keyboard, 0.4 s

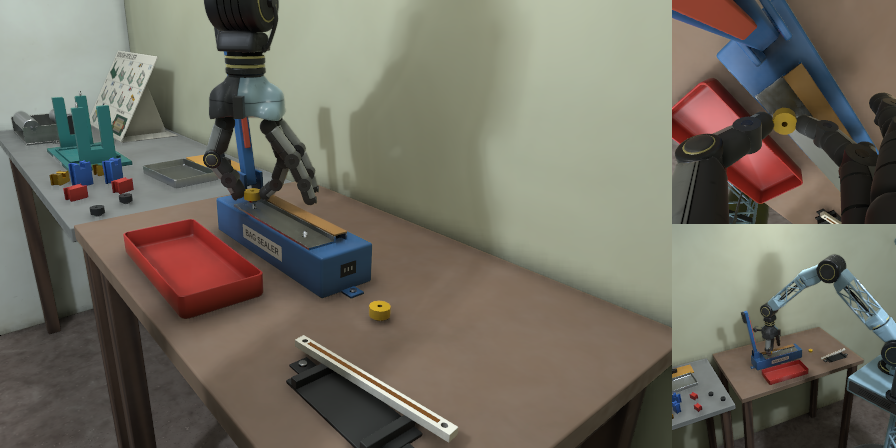R -135 251 817, 0 100 0, 100 0 -5, 21, tips 0 -23 175, 30 96 175, 0 22 178, -30 98 175. Camera 355, 0 36 93, 100 -1 0

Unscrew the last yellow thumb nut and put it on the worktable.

> r5 s1 x14 ring 0 -1 0
